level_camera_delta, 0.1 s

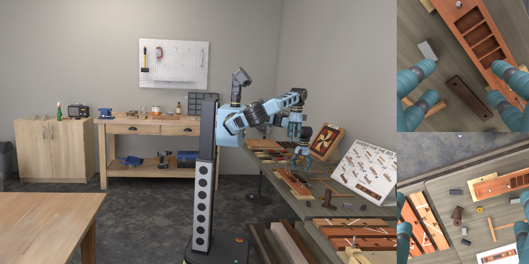R 504 309 1388, 0 100 0, 23 0 97, 112, tips 19 -66 131, 19 66 131, -19 66 131, -19 -66 131. L 646 540 1598, 0 100 0, -85 0 52, 54, tips 18 36 131, 19 -35 131, -19 -35 131, -19 35 131. Base. Camera 660, 1 21 98, 100 -4 0

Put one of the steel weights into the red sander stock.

R500500500500500500500 L533486521501559499502t500501500i500499500m500499500r500501500 B500500500
